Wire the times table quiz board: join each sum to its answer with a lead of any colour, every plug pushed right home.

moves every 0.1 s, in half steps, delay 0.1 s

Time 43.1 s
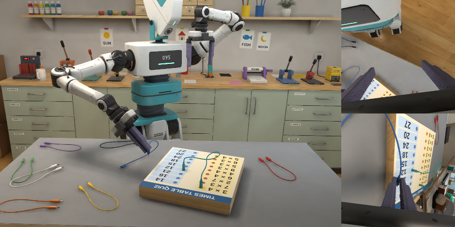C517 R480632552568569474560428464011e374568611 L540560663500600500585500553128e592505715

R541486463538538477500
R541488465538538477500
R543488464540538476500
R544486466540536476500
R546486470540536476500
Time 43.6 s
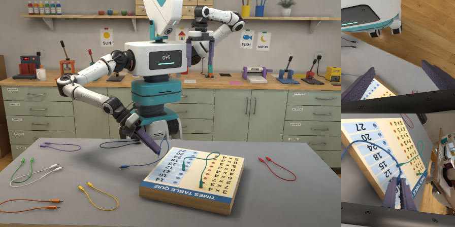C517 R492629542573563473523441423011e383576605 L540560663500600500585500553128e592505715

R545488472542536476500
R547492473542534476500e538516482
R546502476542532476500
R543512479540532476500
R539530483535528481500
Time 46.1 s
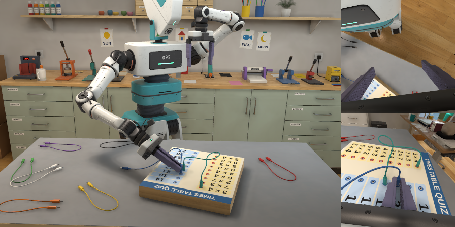C517 R513643531580552471467500406011e405593600 L540560663500600500585500553128e592505715

R498516501
R496526502
R494536502
R494544502
R494542502
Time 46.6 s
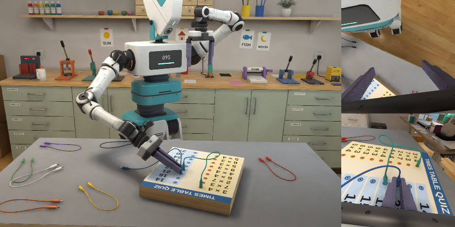C517 R513644531581550471467499406011e405595601 L540560664500600500585500553128e592505715

R493536503
hold
hold
R494526502
R494516502
R496506502
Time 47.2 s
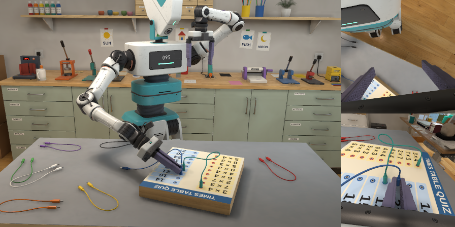C517 R513644531581551471466500406011e405595601 L540560663500600500585500553128e592506715

R496498502
R498496501
hold
hold
R498496501500500500510
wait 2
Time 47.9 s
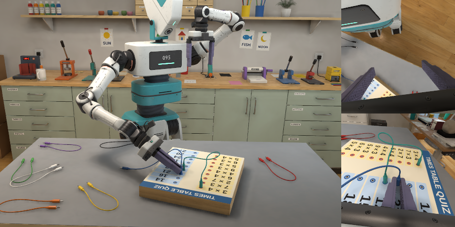C517 R513644531580553472467500406011e405593600 L540560663500600500585500553128e592505715

hold
hold
hold
hold
hold
R493494503
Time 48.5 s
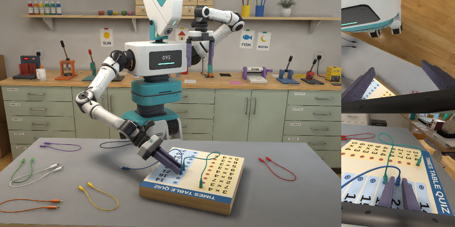C517 R513644531580553472467500406021e405593600 L540560663500600500585500553128e592505715

R483484507
R472470510
R462456514501500502507
R459440516505498511500
R462432518507498521500
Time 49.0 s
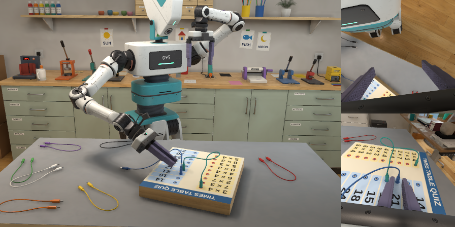C517 R506636533579555472467500406021e397589601 L540560663500600500585500553128e592505715

R463436520509498537500
R461446521512498549500
R454470524515498555500
R447500529516498558500
R442522532516498558500
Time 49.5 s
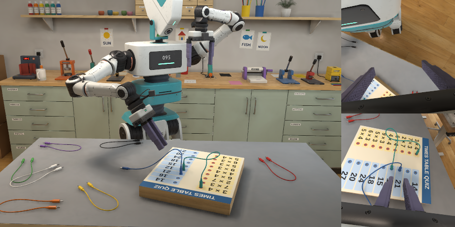C517 R494623540551584480469497405028e396574595 L540560663500600500585500553128e592505715

R436536534518498558500
R435542537518498558500
R435542537518498558500
R435540537519496559500
R435540537519496559500
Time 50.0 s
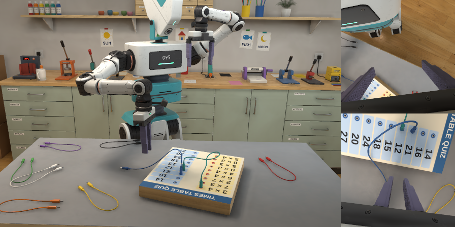C517 R476633549499600497472497404028e410570589 L540560663500600500585500553128e592505715

R435542537518498558500
R433542537517498554500e555498492
R435540537514498544500e536488493
R440536532510498533500e518492497
R454528524506498519500e503490497
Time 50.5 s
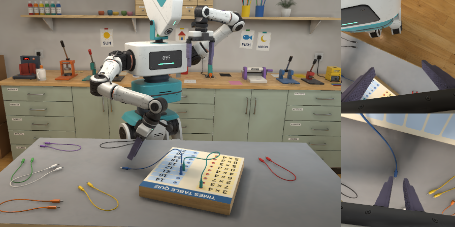C517 R456645560450586512475499403028e425570586 L540560663500600500585500553128e592505715

R471520514503500507500e495490498
R488508507e495490498
Re497494499
R500500500500500500500
hold
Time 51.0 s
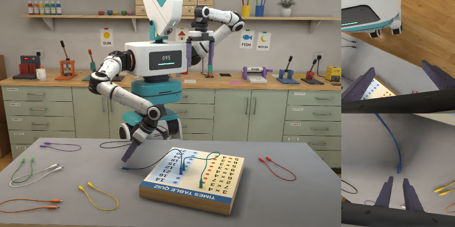C517 R453647562447584513475500403028e424568586 L540560663500600500585500553128e592506715

R500504500
R500522500500498500500
R498540501
R498546501
R500540500
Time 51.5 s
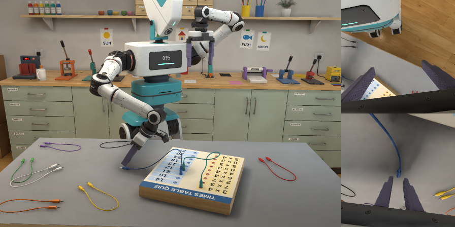C517 R452654562447584513476500403028e426571586 L540560663500600500585500553128e592506715

R502530499
R500520500
R500510500
hold
hold
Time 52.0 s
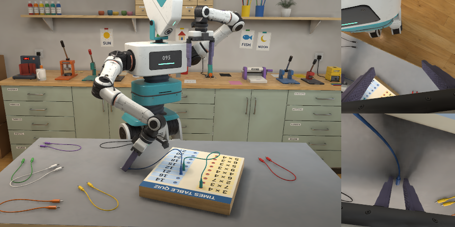C517 R452658562447584513476500403028e427573587 L540560663500600500585500553128e592506715

R500506500500498500473
hold
hold
hold
hold
hold
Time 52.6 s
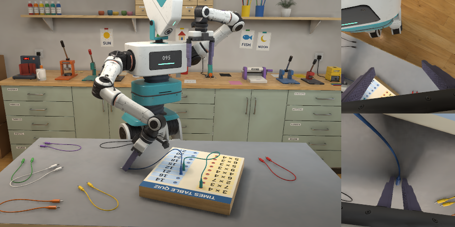C517 R453658562447584513477500403011e427573587 L540560663500600500585500553128e592506715

hold
hold
R505490496498502496500
R514470492494502492500
R534442483488502483500
R552426473484504474500
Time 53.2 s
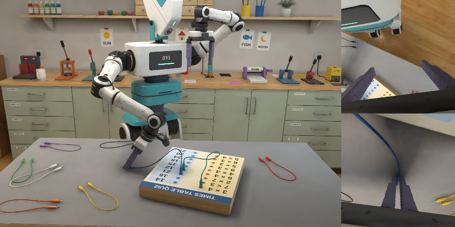C517 R454656561449586511476499403011e426571586 L540560663500600500585500553128e592506715

R570424466481508465500
R583428460476508458500
R588432456475508456500
R588436456477508457500
R589438453477508456500
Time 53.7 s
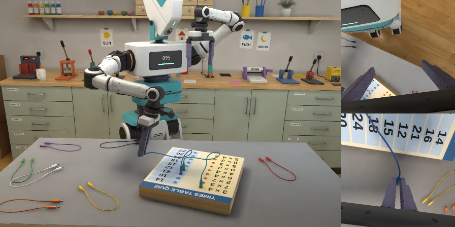C517 R474636552481598494468488406011e418562586 L540560663500600500585500553128e592506715

R591438452478508455500
R590438451478508455500
R591444448478508455500
R591460443480508454500
R594476440481506451500
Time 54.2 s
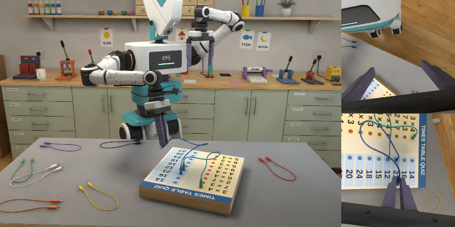C517 R501617536525593472453486413011e416561586 L540560663500600500585500553128e592506715

R597494437481506451500
R594510436481506451500
R583536440481506451500
R570558450482506453500
R552576465486504462500
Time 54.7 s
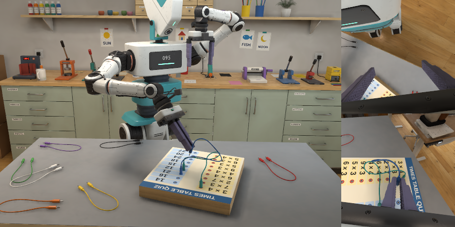C517 R526620519559567456444495417011e421574587 L540560663500600500585500553128e592506715

R536582473491502473500e528554514
R523566483496500485500
R511542491498500494500
R504522498
hold
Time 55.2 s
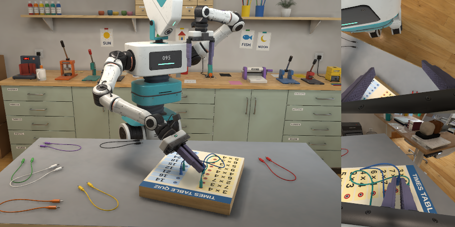C517 R533635514569553451442500418011e427583589 L540560663500600500585500553128e592506715

R500502500
hold
hold
hold
hold
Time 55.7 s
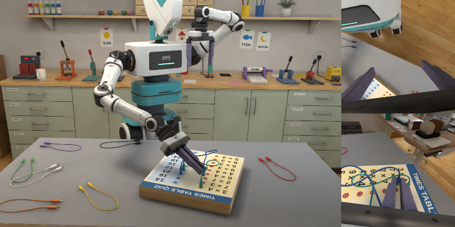C517 R533636514569553451442500418011e427583590 L540560663500600500585500553128e592506715

hold
hold
R500504500
R500510500
R500516500
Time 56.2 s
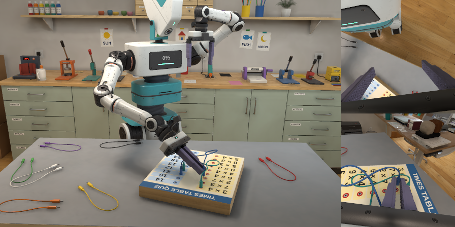C517 R533636514569553451442500418011e428583590 L540560663500600500585500553128e592506715

R500518500
R501520502
R500520500
R499518498
R500514500
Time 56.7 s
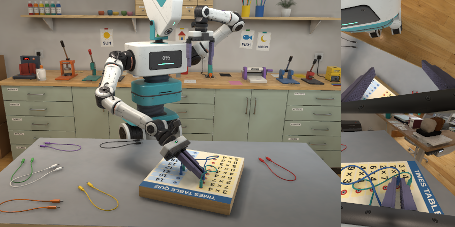C517 R534641514569553451442500418011e429585590 L540560663500600500585500553128e592506715

R500512500
hold
hold
hold
hold
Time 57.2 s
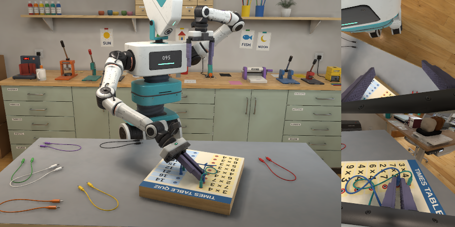C517 R534643514569553451442500418011e430586591 L540560663500600500585500553128e592506715

R498514501
R498524501
R496532502
R494538502
R494534502
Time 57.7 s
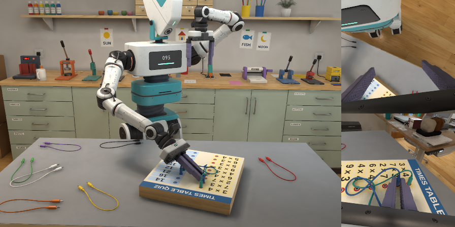C517 R534644514570552451442500418011e430587591 L539559664500600500585500553128e592506715

R494532502
hold
hold
R496524502
R496514502
R498506501
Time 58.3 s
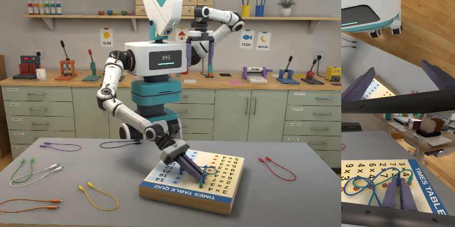C517 R534644514570551450442500418011e430587591 L540560664500600500585500553128e592506715

R498498501
R500496500
hold
hold
R498496501500500500510
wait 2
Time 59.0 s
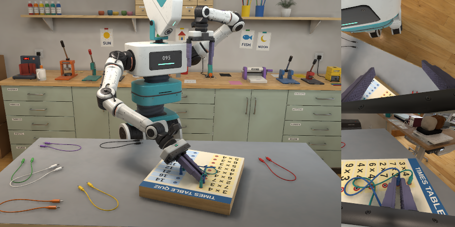C517 R534644514569554451442500418011e430586591 L540560663500600500585500553128e592506715

hold
hold
hold
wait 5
R503502501
hold
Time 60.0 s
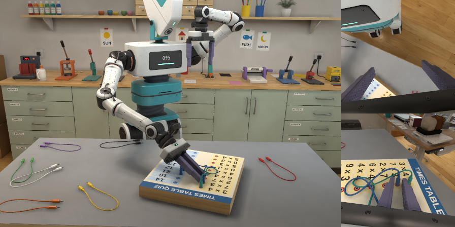C517 R533644514569553451442500418021e430586591 L540560663500600500585500553128e592506715

hold
hold
R493492505
R485484511
R474468516
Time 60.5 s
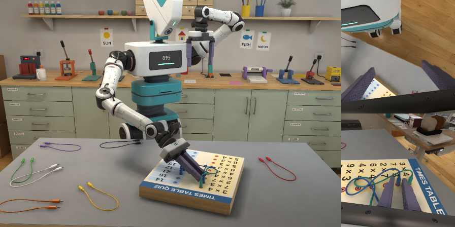C517 R532642515569553451442500418021e427586591 L540560663500600500585500553128e592506715

R465452524500500500507
R456434530502500504500
R449428537504498509500e429454498
R435436545506496513500
R422454555505496517500
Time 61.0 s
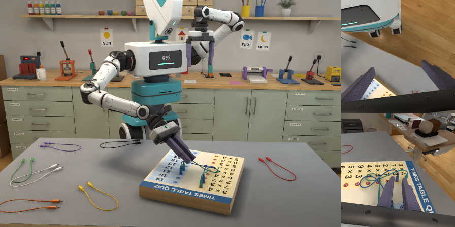C517 R521627523567557452443498418028e413580591 L540560663500600500585500553128e592506715

R408478564507494521500
R399498569509494520500
R395512569509494520500
R394518567509494520500
R392522564511492519500
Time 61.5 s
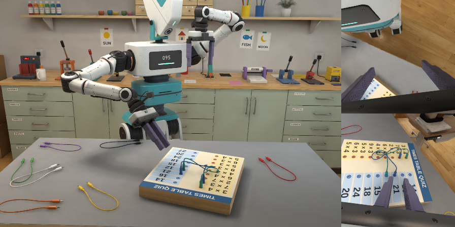C517 R491624542556572459447493415028e385568601 L540560663500600500585500553128e592506715

R392524562511492521500
R392524562509494522500
R390524563509494520500
R389524561511492519500
R389524561511492519500
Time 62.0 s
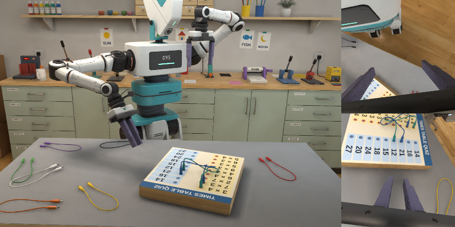C517 R464629558545583467453490412028e371559613 L540560663500600500585500553128e592506715

R391524560511494519500
R391522560511494519500e464460568
R391522560511492519500e469466570
R390522558511492519500
R390524558512492519500
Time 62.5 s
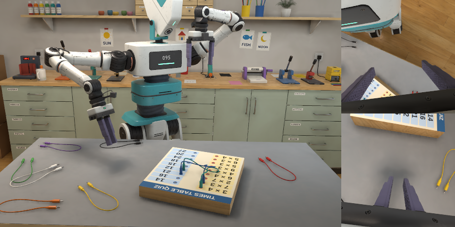C517 R434635575531592478461491408028e360546632 L540560663500600500585500553128e592506715

R391522560512494519500
R391522560511494519500
R391520560510492518500
R390520558512492517500e500470550
R392522557512492519500e499476544
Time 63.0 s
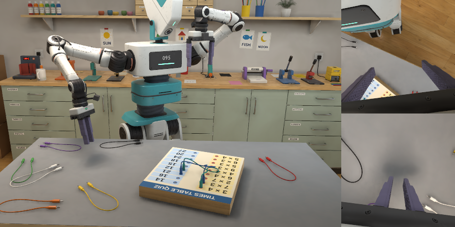C517 R404641592516598489469494405028e357534649 L540560663500600500585500553128e592506715

R392522557511492519500
R392520557510494518500
R401518553510496513500
R413516546507496510500
R438512533505498507500e502494519
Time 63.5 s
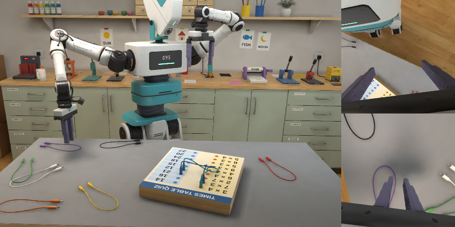C517 R375646607502600498475499403028e359527660 L540560663500600500585500553128e592506715

R463506520e500502515
R484504509
hold
R499500498
hold
